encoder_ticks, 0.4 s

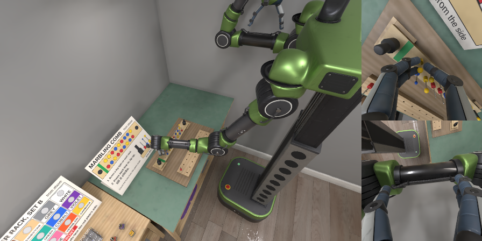R joints 0 78 130 0 112 0, 260 -218 1526, 0 0 -100, 100 0 0, 126, tips 0 -75 146, 12 74 147, -12 74 147. L joints 23 22 68 38 -75 107, 607 376 864, 0 0 -100, 72 -69 0, 6, tips 0 12 145, 12 -11 146, -12 -12 146. Torso joints 726. Base. Camera 77 759 1898, 42 -50 -76, -83 -55 -9
2044,2941,3526,2046,3318,2051,126,0,-75,146,12,74,147,-12,74,147,2312,2293,2816,2478,1200,3269,6,0,12,145,12,-11,146,-12,-12,146,726,0,0,2048

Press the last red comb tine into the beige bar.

2043,2941,3526,2045,3318,2051,126,0,-75,146,12,74,147,-12,74,147,2352,2198,3046,2468,1083,3338,12,0,15,146,12,-14,146,-12,-14,146,726,0,0,2048
